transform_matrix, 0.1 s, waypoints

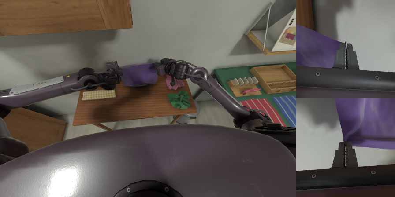R 580 -105 998, 76 42 -50, -49 87 0, 2. L 577 138 998, 86 0 -51, 51 0 86, 2. Base. Head -6 63. Camera 118 -6 1455, 45 -5 -89, -10 -99 0
right matrix: -0.433 -0.486 0.760 0.580 -0.242 0.874 0.421 -0.105 -0.869 -0.001 -0.495 0.998; gripper: 0.002
left matrix: -0.002 0.512 0.859 0.577 1.000 0.002 0.002 0.138 -0.001 0.859 -0.512 0.998; gripper: 0.002
base: 0.000 0.000 0.000
head: -0.101 1.099

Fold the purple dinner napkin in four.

right matrix: -0.453 -0.510 0.731 0.535 -0.272 0.860 0.431 -0.106 -0.849 -0.003 -0.528 0.960; gripper: 0.003
left matrix: -0.002 0.622 0.783 0.532 1.000 0.002 0.002 0.138 0.000 0.783 -0.622 0.961; gripper: 0.003
base: 0.000 -0.001 0.000
head: -0.108 1.099
